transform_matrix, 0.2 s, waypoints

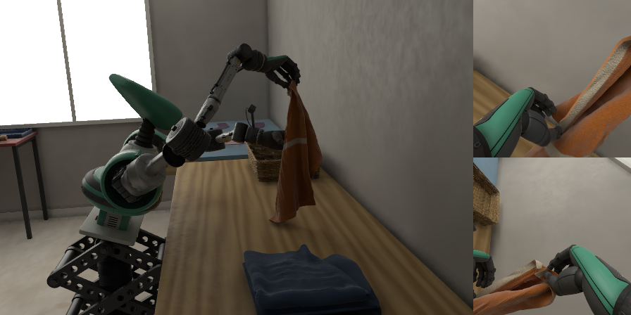R 633 -106 1262, 67 -2 -74, 49 76 42, 0, tips 21 46 121, 21 65 127, 4 57 125, -12 53 122, -27 56 109. L 659 -81 1052, 51 -82 -27, -85 -52 -1, 28, tips 15 -25 125, 21 -68 126, 4 -68 126, -12 -69 122, -28 -71 109. Base. Camera 340 -1576 1393, 7 97 -24, 100 -8 -4
right matrix: -0.560 0.491 0.667 0.633 0.646 0.763 -0.019 -0.106 -0.518 0.420 -0.745 1.262; gripper: 0.000; thumb: 0.021 0.046 0.121; index: 0.021 0.065 0.127; middle: 0.004 0.057 0.125; ring: -0.012 0.053 0.122; little: -0.027 0.056 0.109
left matrix: 0.135 -0.851 0.507 0.659 -0.229 -0.525 -0.820 -0.081 0.964 -0.005 -0.265 1.052; gripper: 0.028; thumb: 0.015 -0.025 0.125; index: 0.021 -0.068 0.126; middle: 0.004 -0.068 0.126; ring: -0.012 -0.069 0.122; little: -0.028 -0.071 0.109
base: 0.000 0.000 0.000

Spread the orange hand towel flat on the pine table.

right matrix: -0.560 0.491 0.667 0.633 0.646 0.763 -0.020 -0.106 -0.519 0.420 -0.745 1.262; thumb: 0.019 0.069 0.109; index: 0.020 0.041 0.118; middle: 0.004 0.050 0.121; ring: -0.012 0.054 0.122
